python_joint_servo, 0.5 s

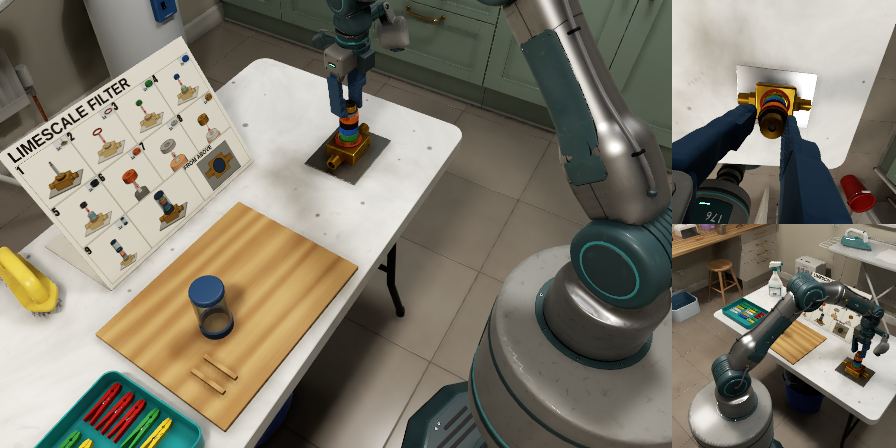R joints 6 42 83 -3 55 169, 658 -75 137, 0 -5 -100, 12 -99 5, 35. Torso joints 106. Base. Camera -48 597 876, 49 -43 -76, -66 -75 0
arm.servo_j([0.101, 0.725, 1.454, -0.057, 0.959, 2.957])
arm.gripper.move(0.035)
torso.move(0.106)
base.move(0.000, 0.000, 0.000)

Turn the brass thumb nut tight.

arm.servo_j([0.103, 0.729, 1.446, -0.045, 0.938, 2.426])
